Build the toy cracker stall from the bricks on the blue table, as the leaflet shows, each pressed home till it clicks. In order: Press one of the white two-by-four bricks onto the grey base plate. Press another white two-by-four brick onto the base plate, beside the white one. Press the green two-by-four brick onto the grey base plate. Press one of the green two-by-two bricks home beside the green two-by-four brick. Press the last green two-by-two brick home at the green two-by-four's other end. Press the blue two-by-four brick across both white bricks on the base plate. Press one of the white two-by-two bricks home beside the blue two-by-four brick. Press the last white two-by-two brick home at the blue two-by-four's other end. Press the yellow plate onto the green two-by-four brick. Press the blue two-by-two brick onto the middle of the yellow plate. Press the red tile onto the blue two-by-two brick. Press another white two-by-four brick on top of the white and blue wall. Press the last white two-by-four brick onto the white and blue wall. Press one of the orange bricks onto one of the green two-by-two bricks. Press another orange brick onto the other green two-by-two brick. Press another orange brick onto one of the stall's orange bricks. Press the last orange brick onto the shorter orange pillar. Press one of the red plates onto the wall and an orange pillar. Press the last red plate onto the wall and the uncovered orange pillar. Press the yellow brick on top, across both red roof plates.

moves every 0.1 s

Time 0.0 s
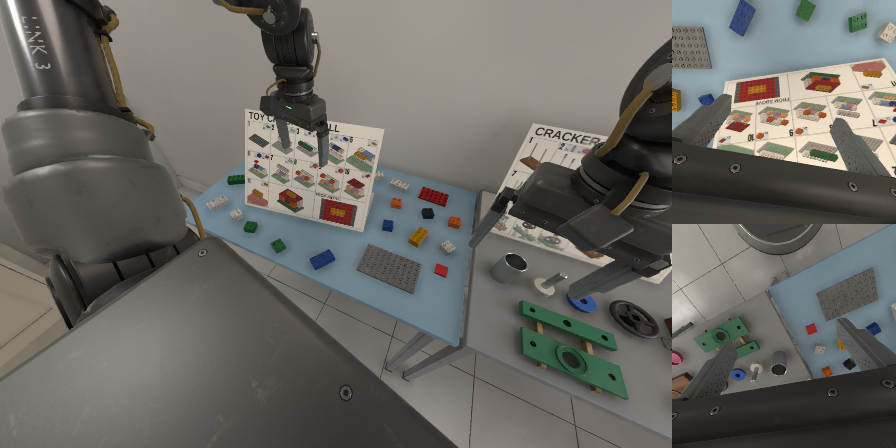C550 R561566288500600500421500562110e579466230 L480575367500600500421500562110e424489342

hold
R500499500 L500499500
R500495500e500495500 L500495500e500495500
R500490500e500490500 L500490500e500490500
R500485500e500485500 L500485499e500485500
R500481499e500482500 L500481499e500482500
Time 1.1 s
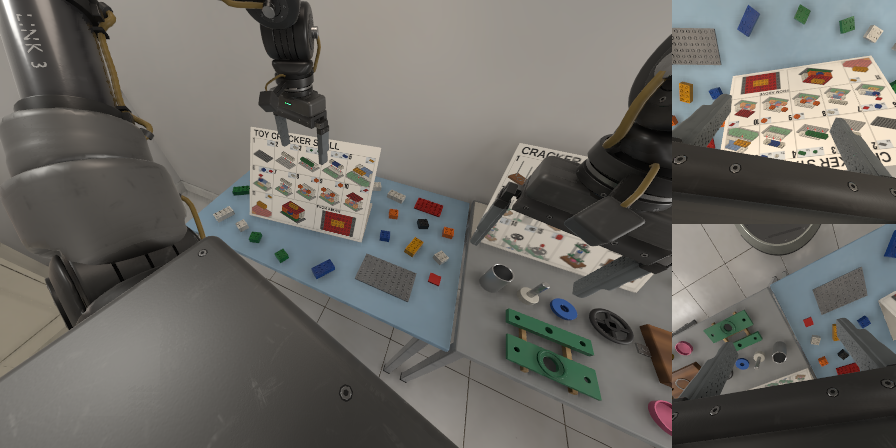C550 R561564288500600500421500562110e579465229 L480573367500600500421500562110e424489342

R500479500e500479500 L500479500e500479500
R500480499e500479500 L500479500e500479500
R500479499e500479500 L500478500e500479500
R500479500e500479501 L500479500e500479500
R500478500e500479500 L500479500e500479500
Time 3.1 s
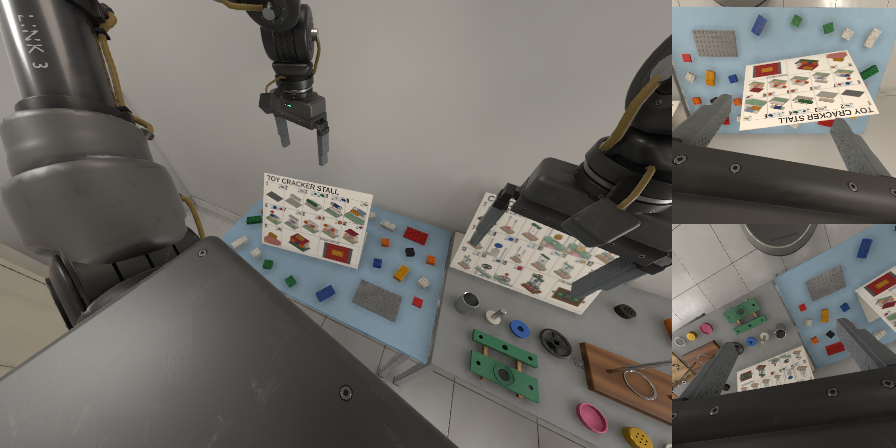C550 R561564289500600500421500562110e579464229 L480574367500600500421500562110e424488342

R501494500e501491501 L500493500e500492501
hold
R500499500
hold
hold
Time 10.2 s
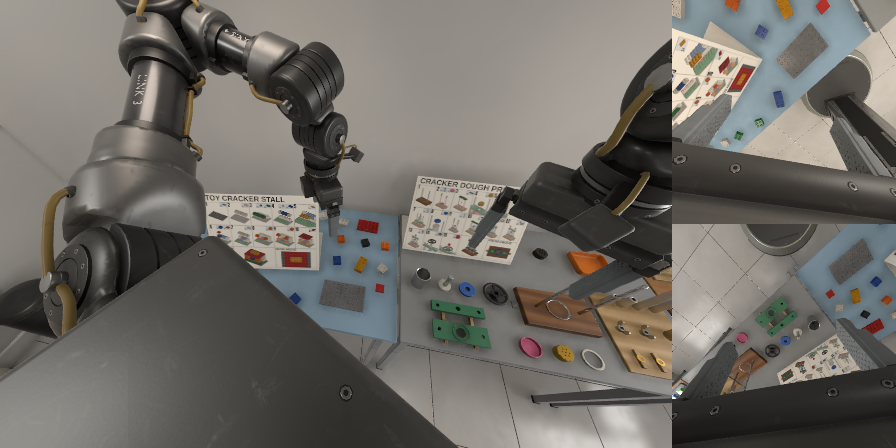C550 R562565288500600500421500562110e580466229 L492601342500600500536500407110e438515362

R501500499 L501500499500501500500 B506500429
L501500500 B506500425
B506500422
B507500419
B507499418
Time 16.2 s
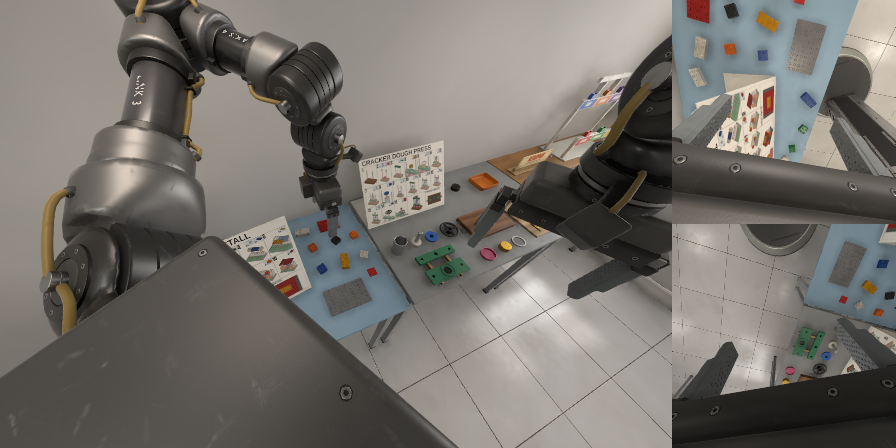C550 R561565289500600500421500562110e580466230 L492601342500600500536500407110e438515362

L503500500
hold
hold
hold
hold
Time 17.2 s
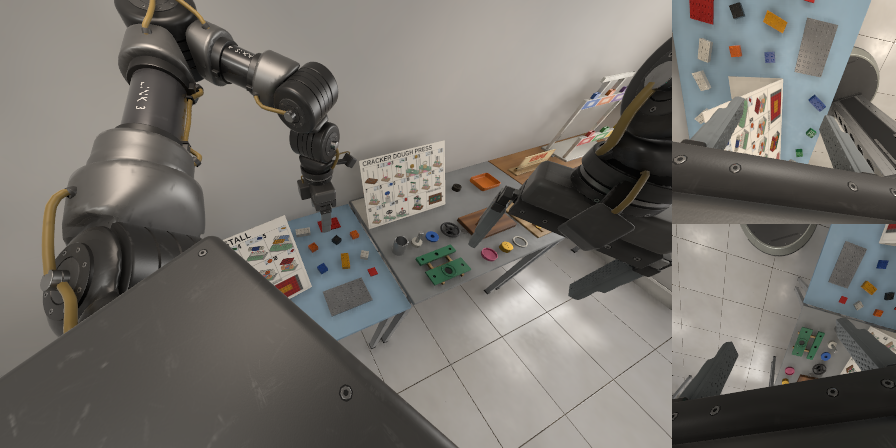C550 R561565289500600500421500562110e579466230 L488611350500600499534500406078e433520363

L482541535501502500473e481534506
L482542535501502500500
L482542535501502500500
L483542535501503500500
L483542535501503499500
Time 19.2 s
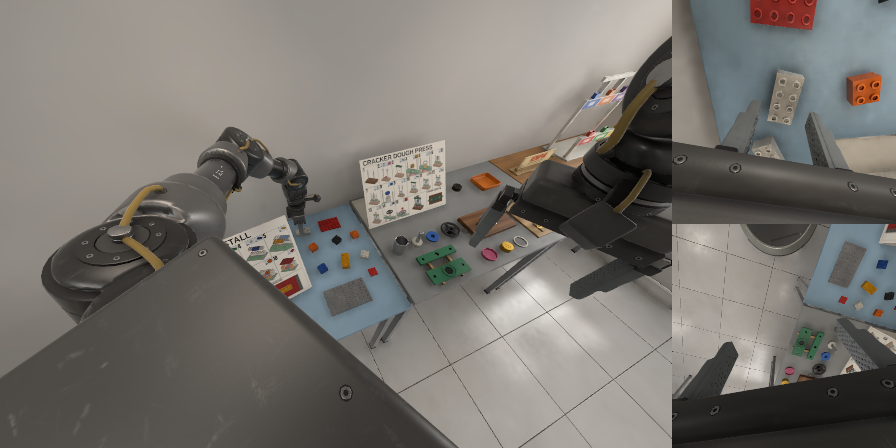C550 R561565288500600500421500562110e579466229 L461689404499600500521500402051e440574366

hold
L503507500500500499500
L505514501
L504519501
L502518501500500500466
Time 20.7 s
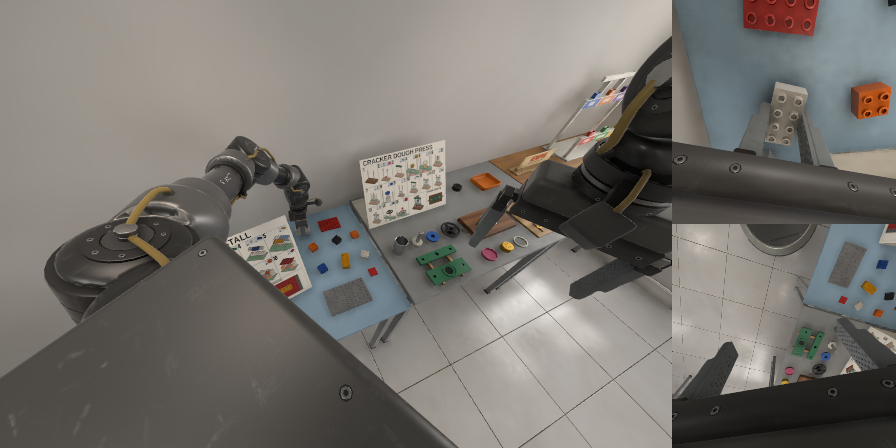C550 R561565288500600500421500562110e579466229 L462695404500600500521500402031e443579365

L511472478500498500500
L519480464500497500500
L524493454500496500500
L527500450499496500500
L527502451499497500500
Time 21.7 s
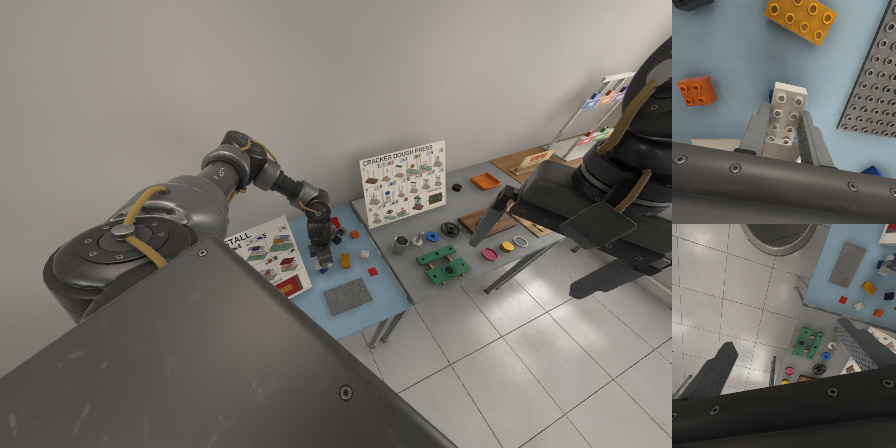C550 R561565289500600500421500562110e579466230 L488688357500600501533501405031e442576366

L527502451499496500500
L524504455500497500500
L521506463500497500500
L514508474
L509509484
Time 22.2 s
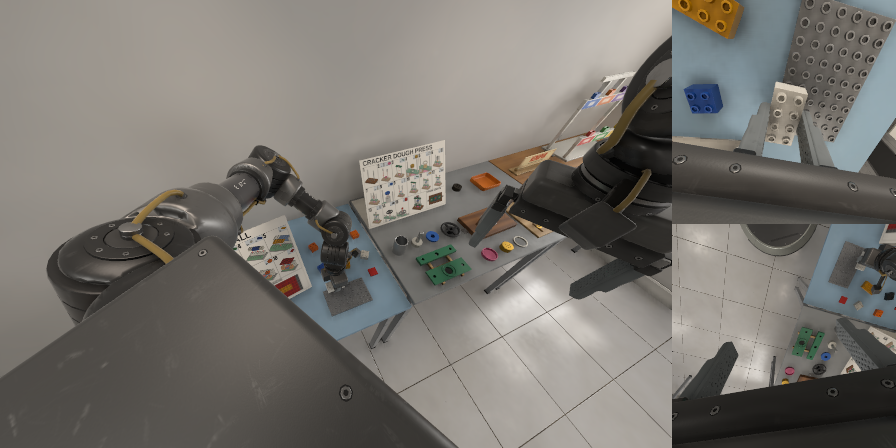C550 R561565289500600500421500562110e579466230 L499690338500600500537500407031e455584364

L503507492
hold
hold
hold
L501503501
L501507501500500499500
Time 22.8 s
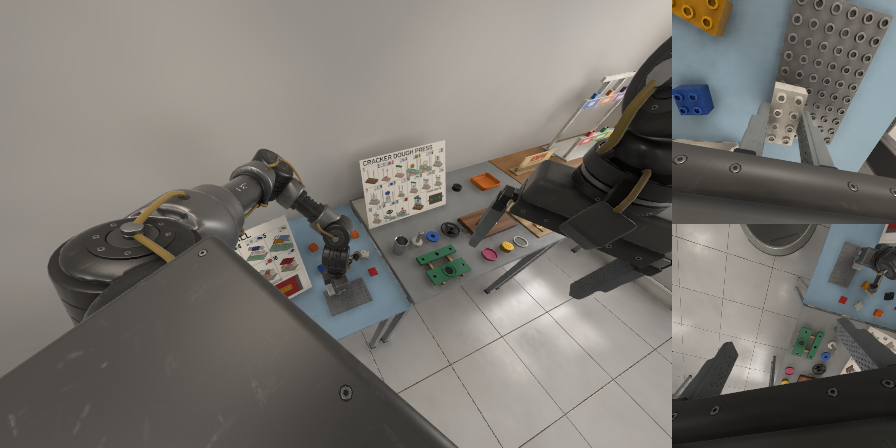C550 R561565289500600500421500562110e579466229 L500692337500600500537500407031e457586363

L501508500
L500505500
L500503500
L500503500
L500506500
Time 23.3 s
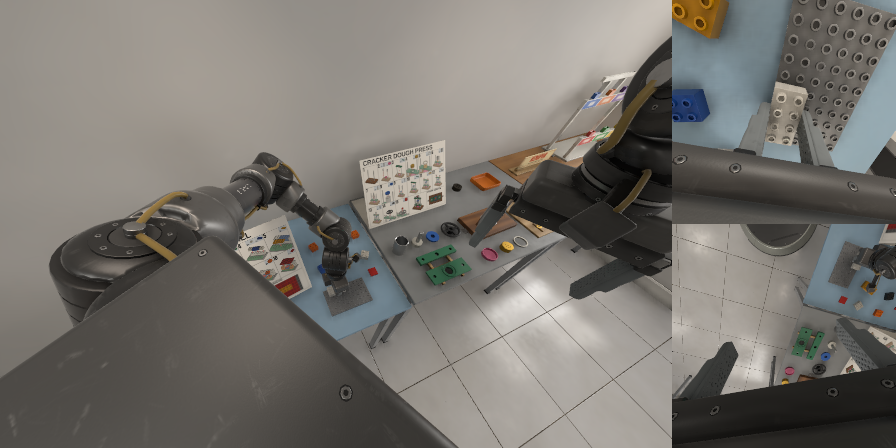C550 R561565288500600500421500562110e579466229 L500695337501600500537500407031e456588362

L500509500
L500511500
L500511500500500500500
L500505500
L500500500e502497501
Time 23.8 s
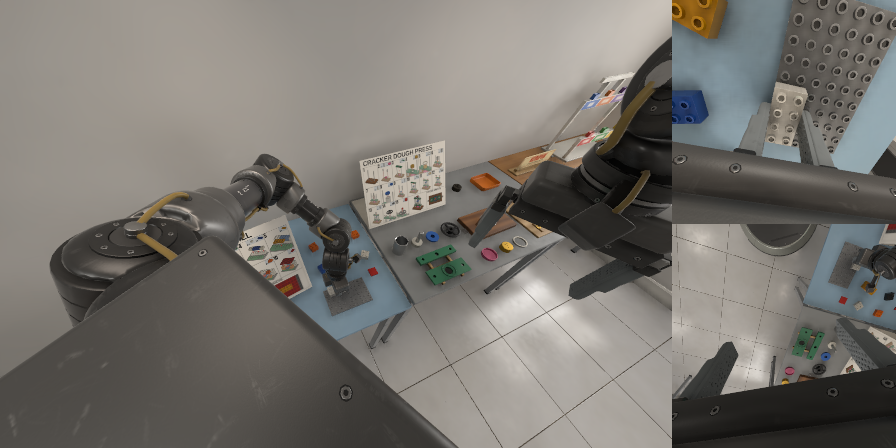C550 R561565289500600500421500562110e579466230 L500696337501600501537500407031e457589362

L500499500
hold
hold
hold
hold
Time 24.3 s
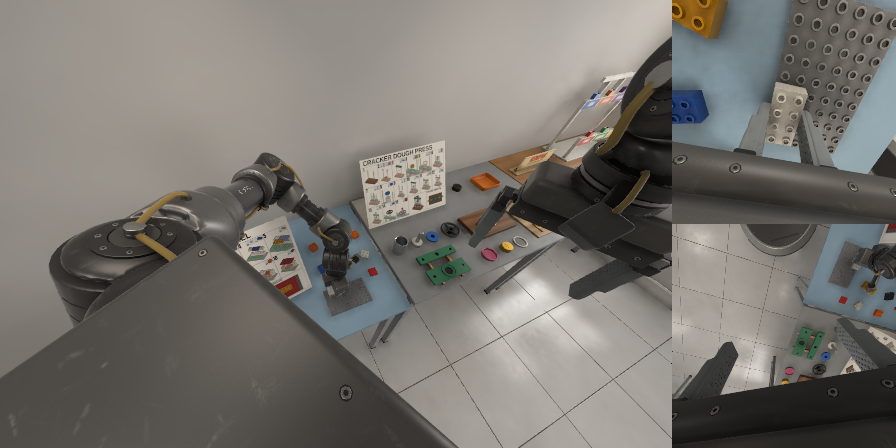C550 R561565289500600500421500562110e579466230 L500696337501600500537500407031e457588362

hold
L500500500500500500514
hold
hold
hold
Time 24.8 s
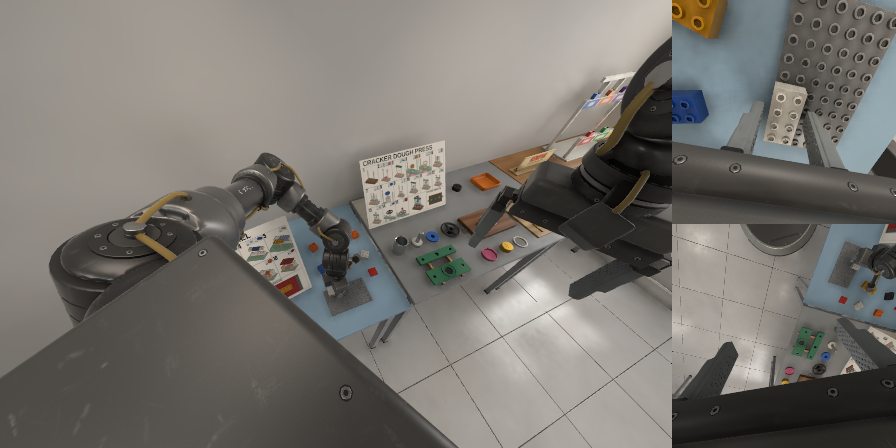C550 R561565289500600500421500562110e579466230 L500696337501600500537500407045e457588362

hold
hold
L500495501
L500486501
L495482509500499500500
L487483523500497500500
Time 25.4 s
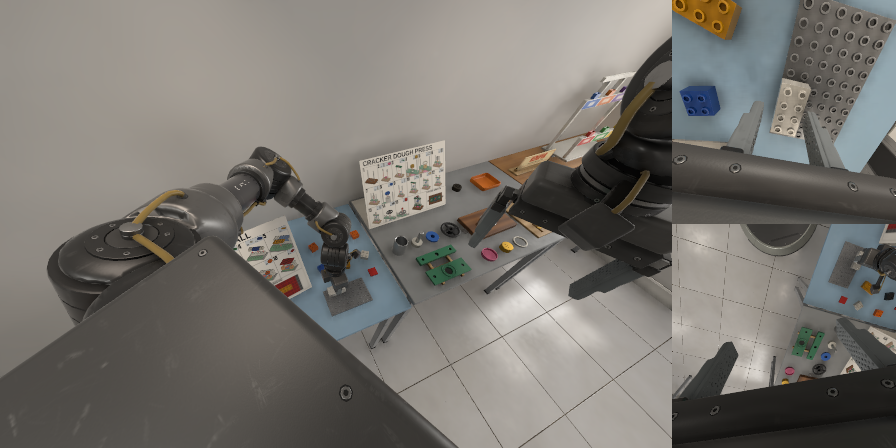C550 R561565288500600500421500562110e579466230 L499691338501600500538500407045e455585363

L479488538500494500506
L475495546500493500500
L473499551500492500500
L473500551500493500500
L473499551500493500500
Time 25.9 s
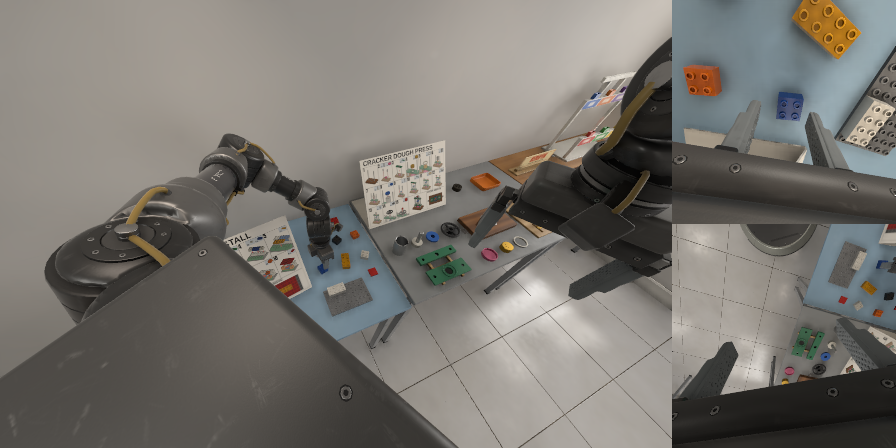C550 R561565288500600500421500562110e579466229 L485688364501600500550500413051e440578365

L473499550500492500500e486490501
L472499550500492500500
L470499550500492500500
L465500544500493501500
L457500536500493501500
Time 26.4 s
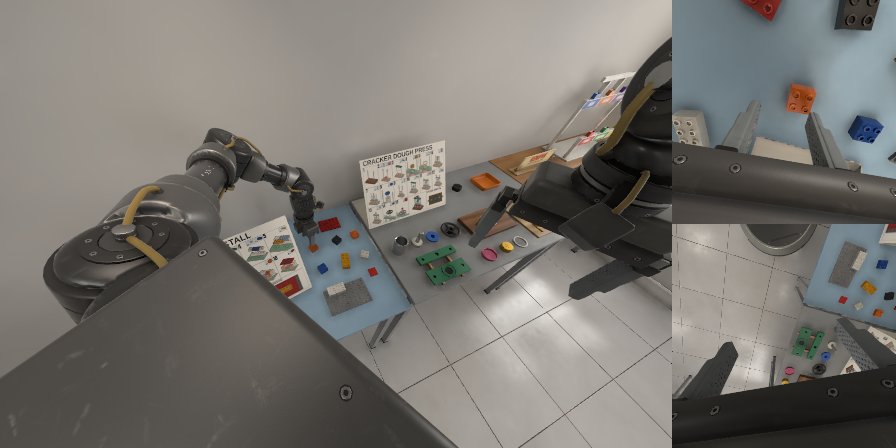C550 R561565288500600500421500562110e579466229 L470688387500600500560499420051e433574365

L449500526501493500500
L445501518501493500500
L446501513501493500500
L452500510500494500500
L463500507500495500500
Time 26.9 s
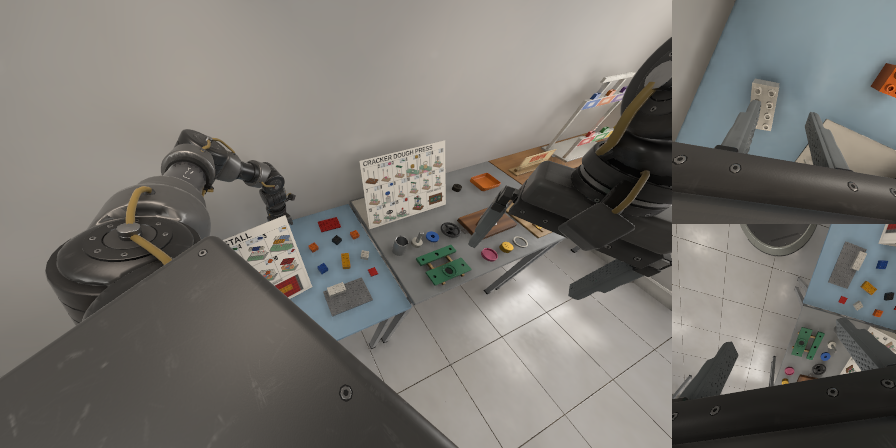C550 R561565288500600500421500562110e580466230 L442689397500600500570500429051e420573361

L474501505
L485502503500498500500
hold
hold
hold
L500500500
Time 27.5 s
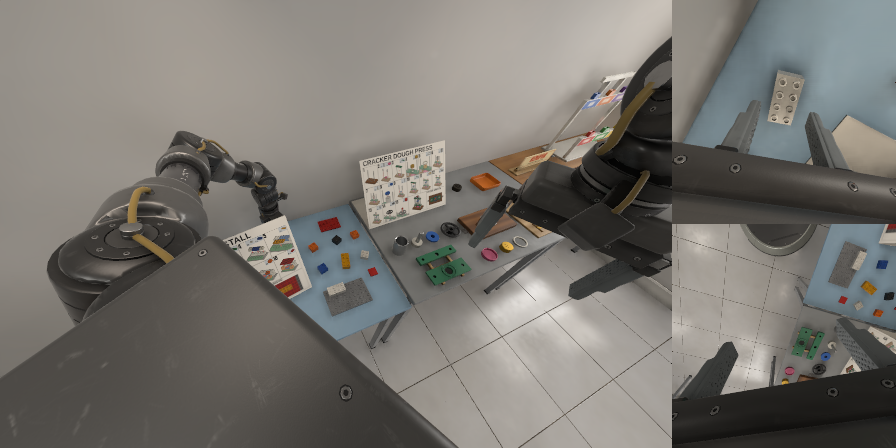C550 R561565288500600500421500562110e579466230 L436689398501600500572500431051e417574360

L500501500
L502507501
L503513503
L503518502
L501519501500500501466
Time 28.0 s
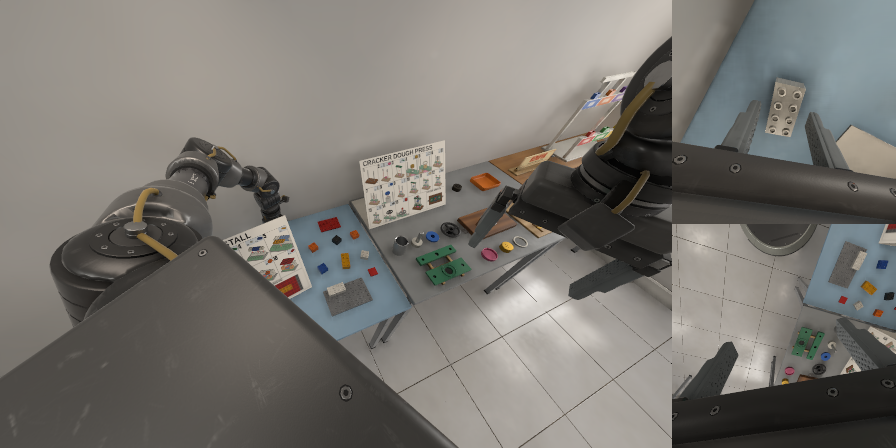C550 R561565288500600500421500562110e579466229 L437695399500600500572499431051e421578360

L500514500
L500507500
hold
L500501499
hold
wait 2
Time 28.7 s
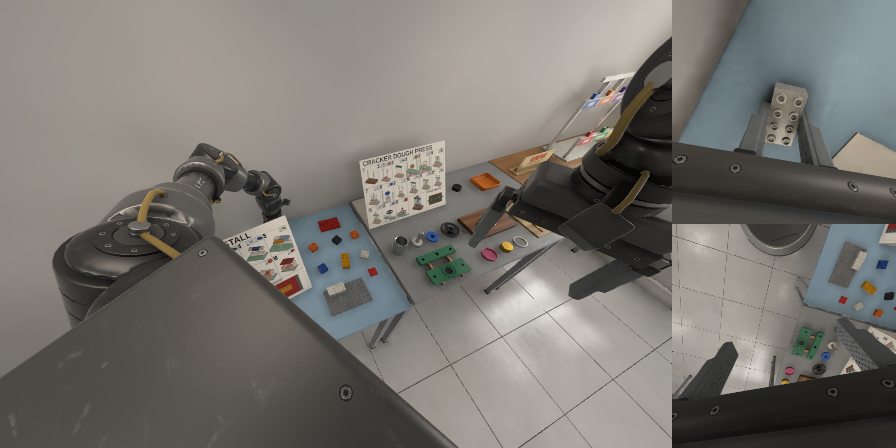C550 R561565289500600500421500562110e579466230 L437698399500600500572500431031e424581360

hold
L500493500
L503484499
L513477495500502500500
L526474489500505500500
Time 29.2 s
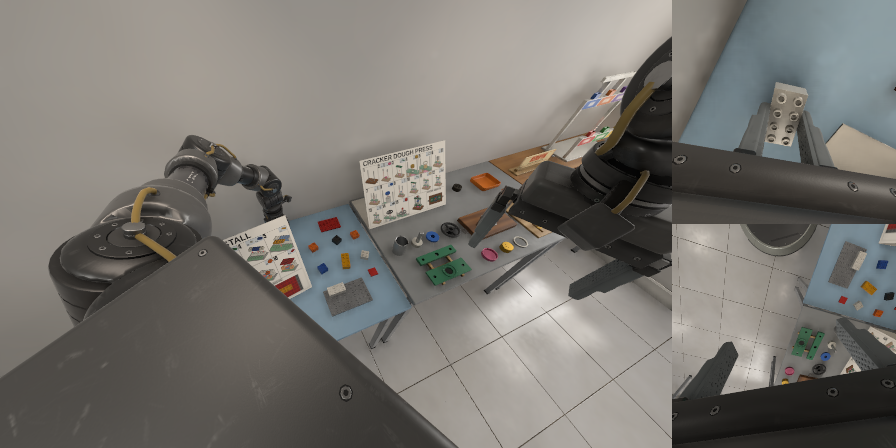C550 R561565288500600500421500562110e580466229 L441691398500600500571500429031e421576361

L538478487500507500500e506482507
L548484486500508500500
L553490487500507500500
L552495486499506500500
L549498479499506500500
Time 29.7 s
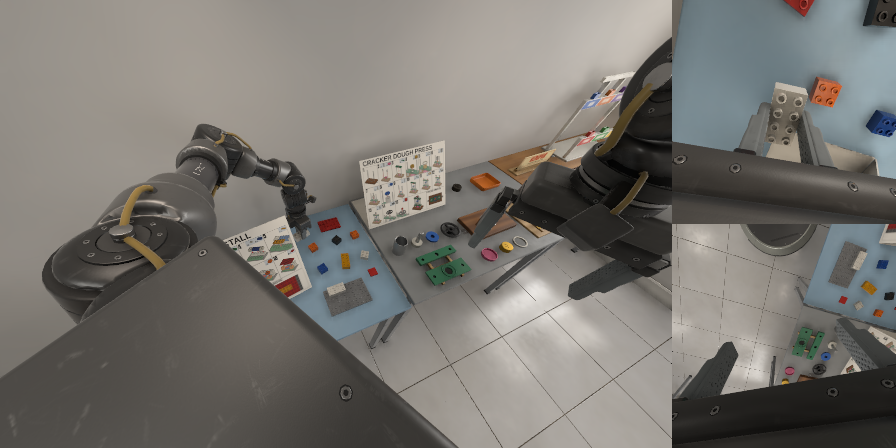C550 R561566288500600500421500562110e579466230 L465685391500600500561500421031e428572364

L544499469500507500500
L541500463500507500500
L539501461500506500500
L539502460500506499500
L538502461499506499500
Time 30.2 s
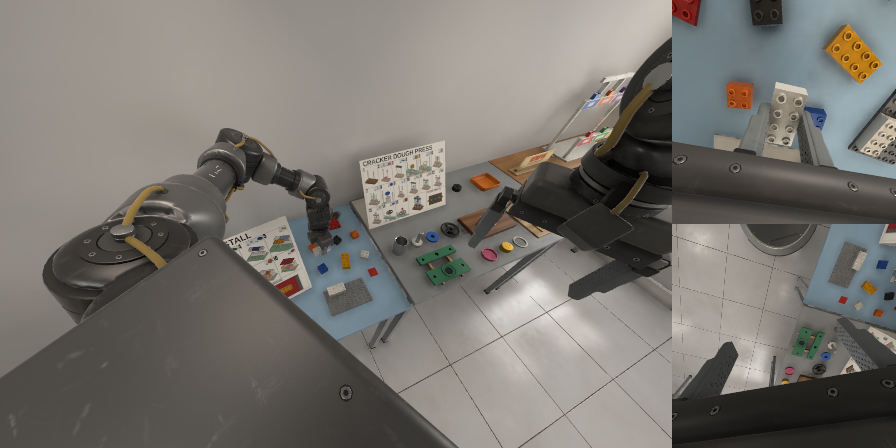C550 R561565289500600500421500562110e579466230 L485685373500600501552500415031e440575366

L539502461499506500500e533507501
L538502461500506500500e537507500
L538502460500507500500
L537503461500507500500
L533503465500506500500
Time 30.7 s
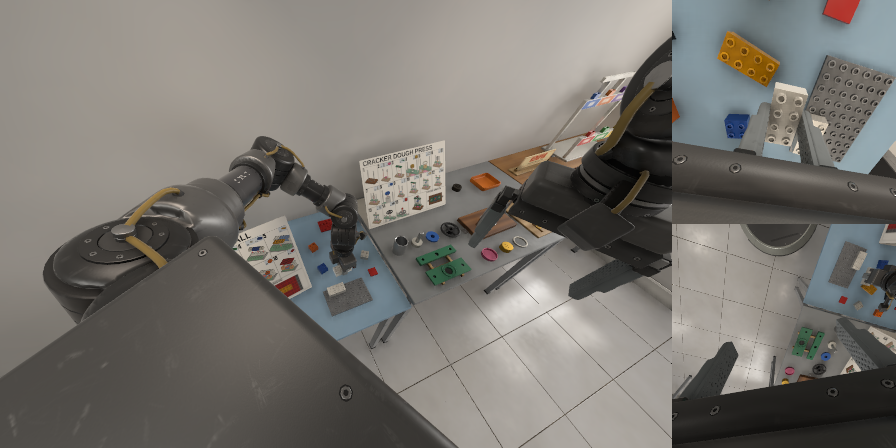C550 R561565289500600500421500562110e579466230 L505686353500600500542500409031e458579365

L528504470500504500500
L520506479500503500500
L512506486
L506504493500501500500
hold
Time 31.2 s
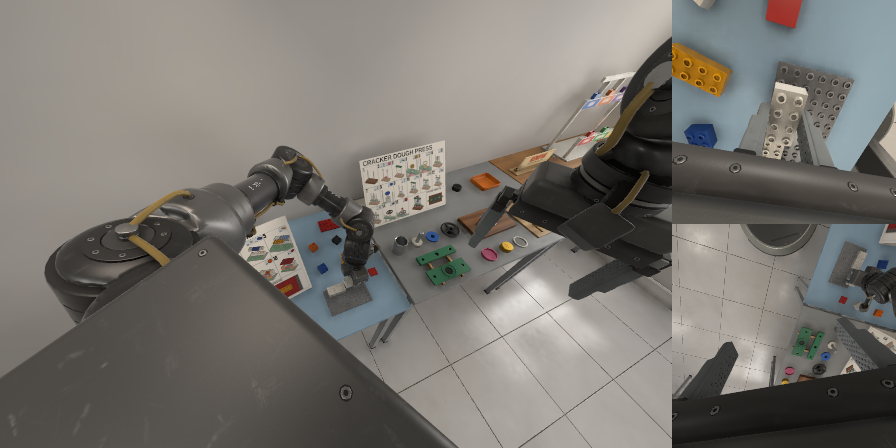C550 R561565288500600500421500562110e579466230 L515689342500600500537500407031e469584362

hold
hold
L500504501
L500509501
L499511500
L499510500
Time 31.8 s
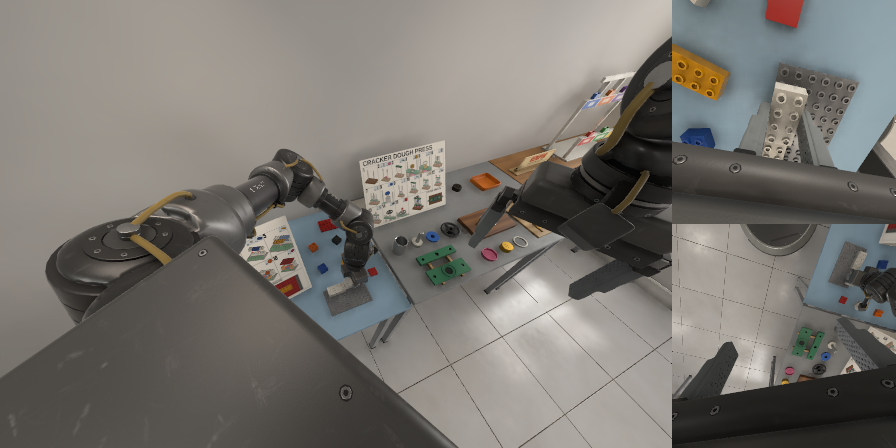C550 R561565288500600500421500562110e579466230 L515692343500600500537500407031e469586361

L500509500
L500507500
L500505500
L500504500
L500506499
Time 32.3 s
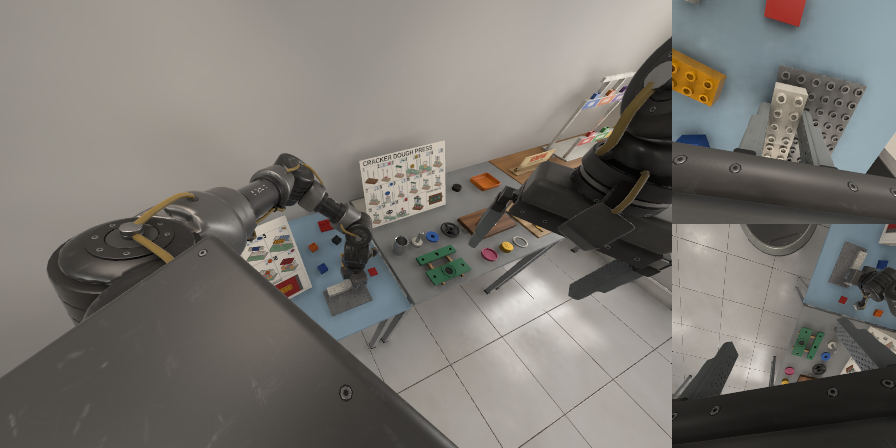C550 R561565289500600500421500562110e579466230 L515695343500600500537500407031e470588360

L500510499
L500511500
L500510500
L499505500
L499500500
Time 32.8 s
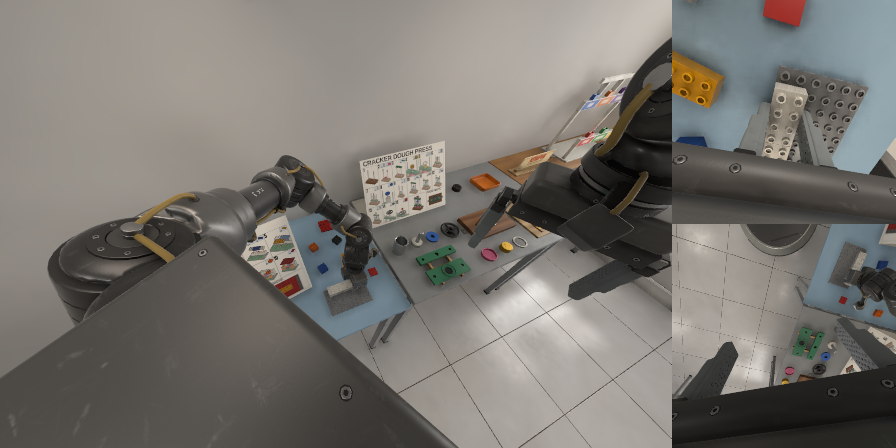C550 R561565289500600500421500562110e580466230 L515697344500600501537501407031e470589361

L499499500
hold
hold
hold
hold
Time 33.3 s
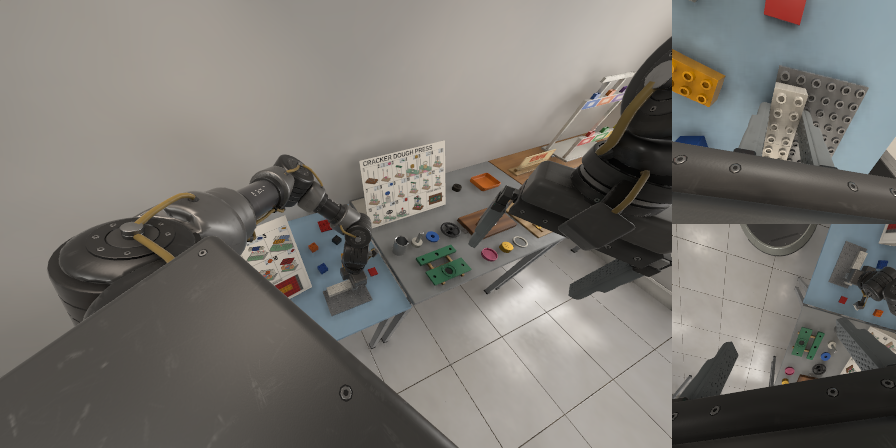C550 R561565289500600500421500562110e579466230 L514696343500600500537500407031e470588360

hold
L501500500500500500514
hold
hold
hold
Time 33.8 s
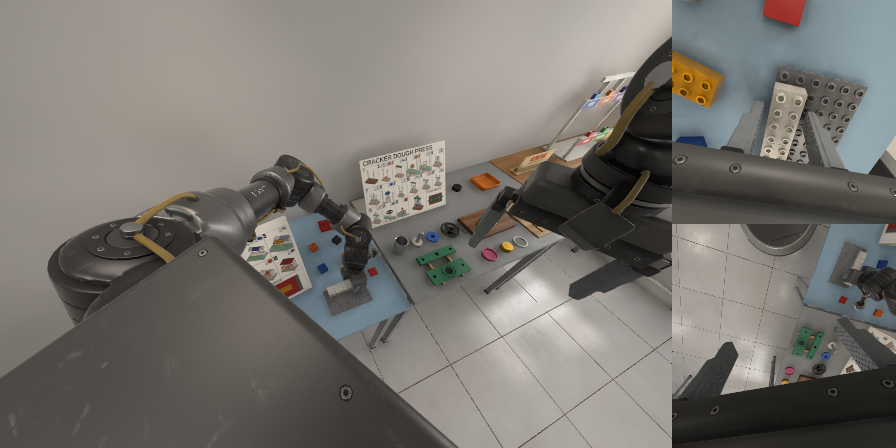C550 R561565288500600500421500562110e579466230 L515696343500600500537500407045e470588360

L499495500
L499487500
L490482496500498500500
L474484488500497500500
L459489481500496500506e469493507
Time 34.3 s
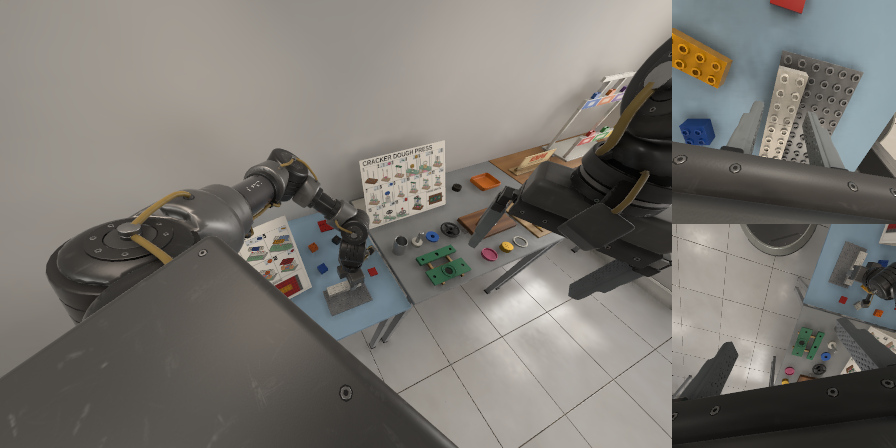C550 R561565288500600500421500562110e579466230 L510690341500600500539500408045e464585362

L451495476500495500500
L448498474499494500500
L449500473499494500500
L449500472500494501500
L449500472500494501500
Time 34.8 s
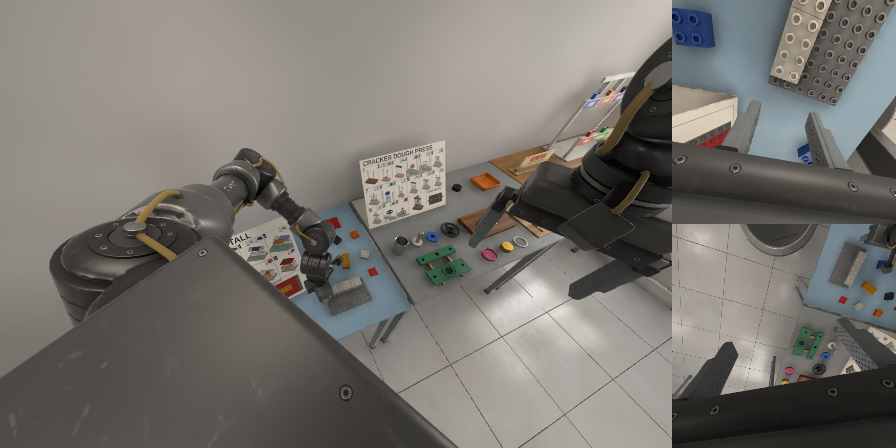C550 R561565288500600500421500562110e579466230 L483689327500600500548500412051e444586362

L450501472500494500500
L449501471500494500500e455504489
L449501471500494500500e453501487
L450501471499494500500e448499483
L450501471499494500500e443497478
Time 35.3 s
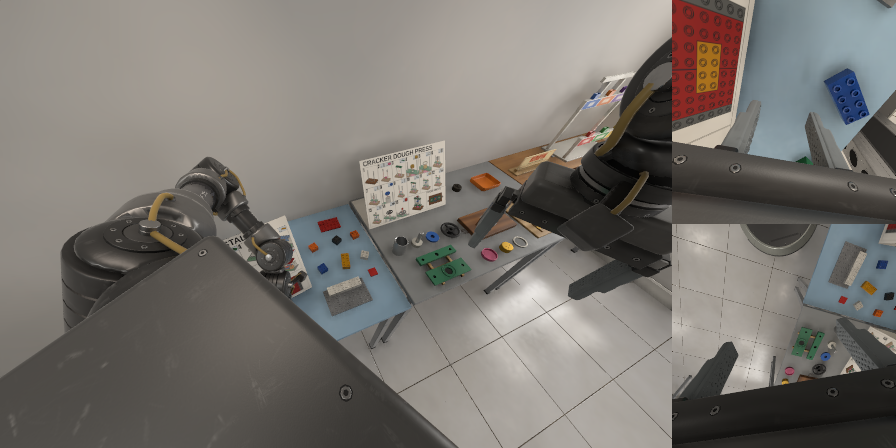C550 R561566288500600500421500562110e579466230 L457689312500600500558500418051e419588356

L450501471500494500500e441494474
L450501471500494499500e443491470
L450501471500494499500
L450500472500495500500
L450500472500495500500
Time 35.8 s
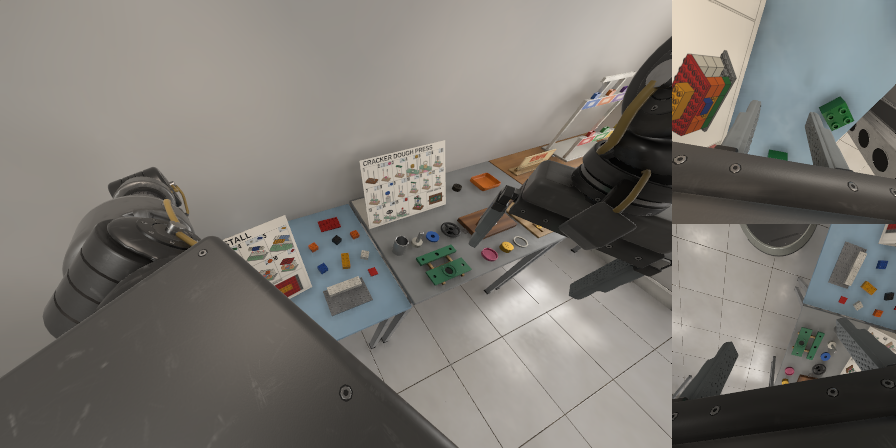C550 R561565289500600500421500562110e580466230 L430689296499600500566500425051e393584341

L450501472500494499500
L451500472501494499500
L450500471501494499500e481501476
L451502470501494499500e482503476
L450501473500494499500e486502479
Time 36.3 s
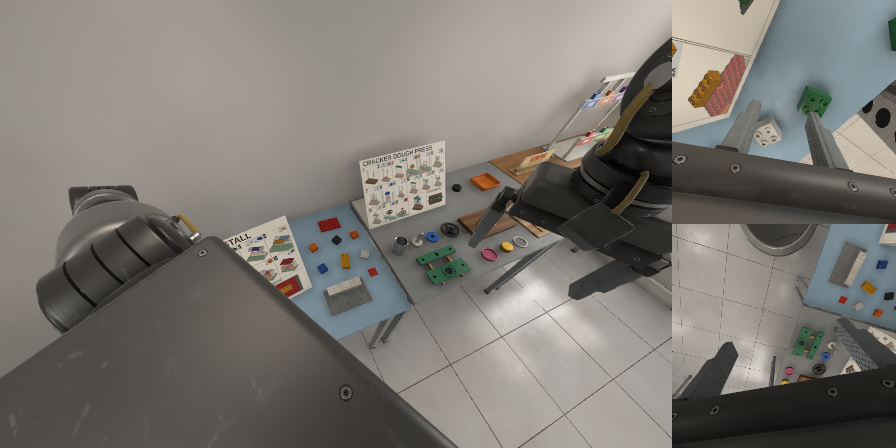C550 R561565288500600500421500562110e579466230 L404690281500600500574500433051e381583328

L449499477500494500500e488499485
L445498484500494500500e488494486
L444499491500495500500e489492488
L443499497500495500500
L444501501500494500500
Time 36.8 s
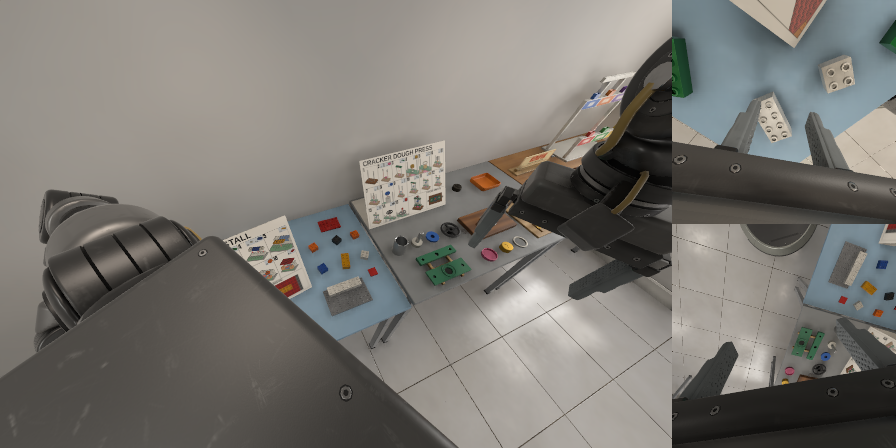C550 R561565289500600500421500562110e579466230 L378689273500600500580500440051e375580321

L448502511500495500500
L454501526500496501500
L466498538
L479496543
L489497537
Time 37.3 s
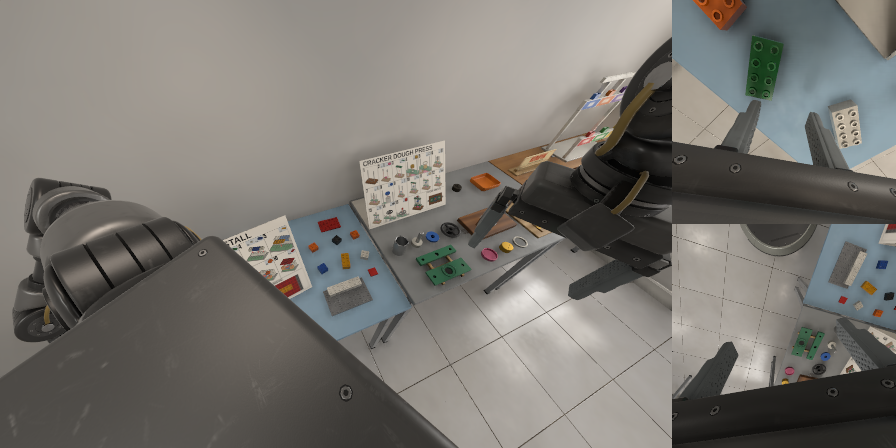C550 R561565288500600500421500562110e580466230 L354689287500600500584500446051e374574324

L495499527
L498501516
hold
L500500501
hold
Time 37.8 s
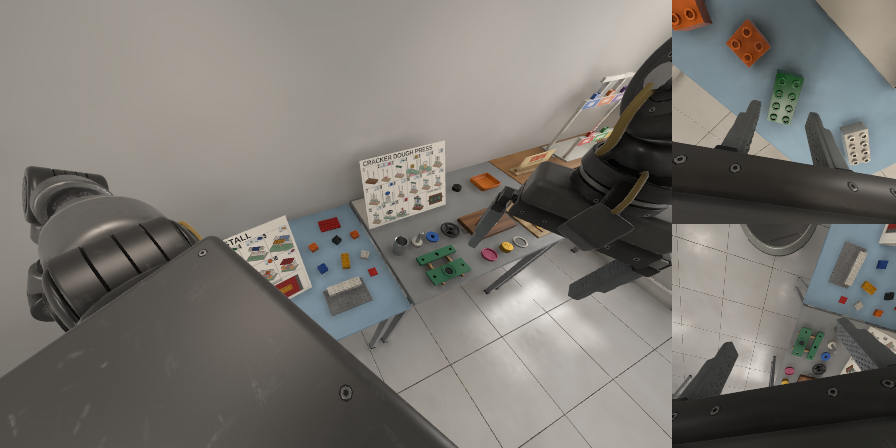C550 R561565288500600500421500562110e579466230 L352689295500600500584500446051e375570326

hold
L501507502
L502514504
L502519503
L500519501501500500466
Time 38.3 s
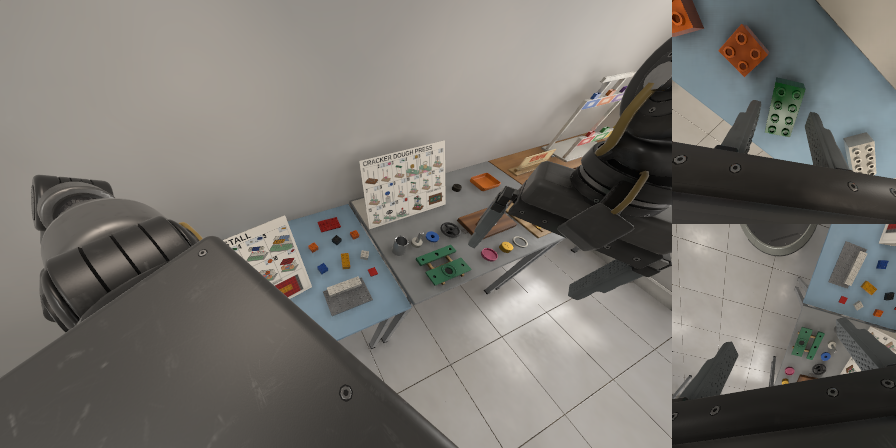C550 R561565288500600500421500562110e579466230 L353695296500600500584500446051e375574325

L500514500
L500507500
hold
L501501500
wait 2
L500501500
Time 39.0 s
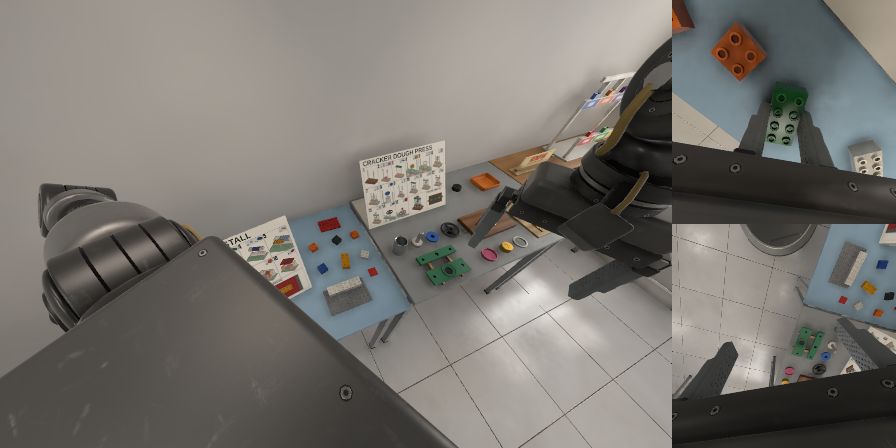C550 R561565289500600500421500562110e579466230 L353698296500600500584500446031e375578324

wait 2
L500493499
L500484497
L499476485
L501475470500501500500
L509479459500503500500
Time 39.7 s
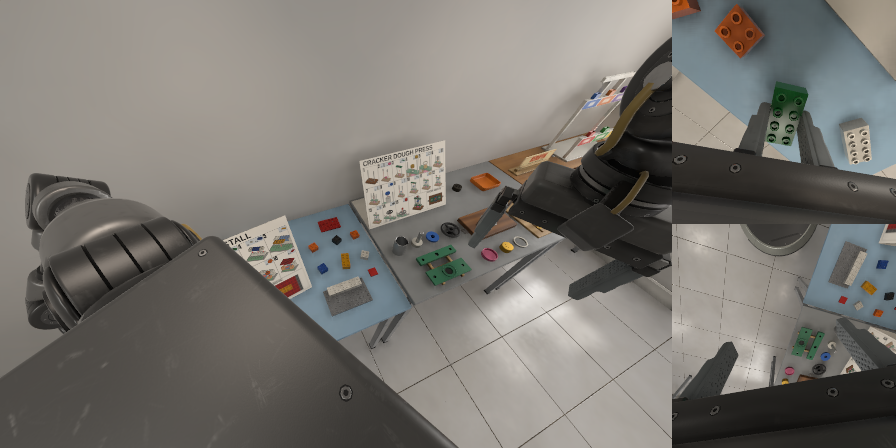C550 R561565288500600500421500562110e579466229 L353690290499600500584501445031e374573324

L520486456500504499500
L535490465500505499500
L547492478500506500500
L555495491500506500500e505503507
L556497499499506500500
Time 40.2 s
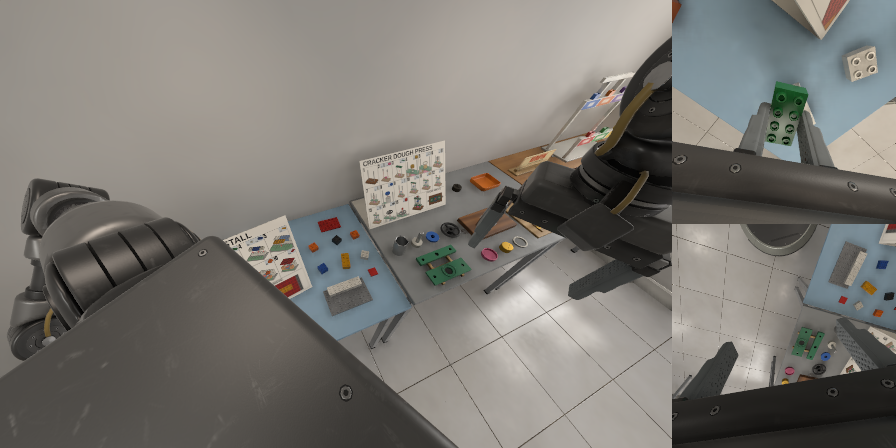C550 R561565289500600500421500562110e579466230 L372684275499600501578501437031e374575323

L556500507499506499500
L554502514500506499500
L552504520500505499500
L550505524500505500500
L550506525500505500500
